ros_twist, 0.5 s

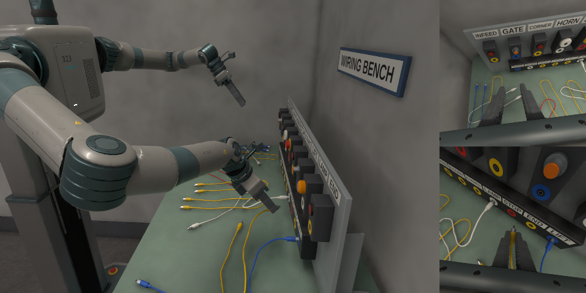R 722 -92 114, 51 28 -81, 47 -88 -1, 12. L 611 407 321, 57 0 -82, 1 -100 1, 34. Base. Camera 667 -794 607, -13 91 -38, 99 12 -3

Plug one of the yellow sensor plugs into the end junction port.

right_twist: {linear: {x: -0.003, y: -0.029, z: -0.041}, angular: {x: 0.00, y: 0.00, z: -0.66}}
right_gripper: {position: 0.000}
left_twist: {linear: {x: 0.000, y: 0.000, z: 0.000}, angular: {x: 0.00, y: 0.00, z: 0.00}}
left_gripper: {position: 0.034}
cmd_vel: {linear: {x: 0.000, y: 0.000}, angular: {z: 0.000}}
